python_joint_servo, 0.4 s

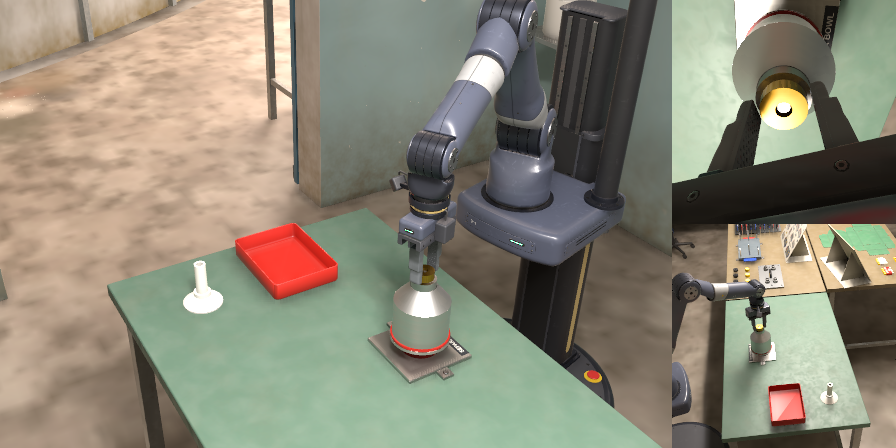R joints -16 42 67 0 72 99, 569 149 180, 0 0 -100, -99 -12 0, 43. Torso joints 471. Camera 1508 890 990, -60 -61 -52, -72 70 0
arm.servo_j([-0.282, 0.728, 1.163, 0.003, 1.250, 1.728])
arm.gripper.move(0.043)
torso.move(0.471)

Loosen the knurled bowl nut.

arm.servo_j([-0.282, 0.727, 1.164, 0.002, 1.247, 2.540])
arm.gripper.move(0.003)
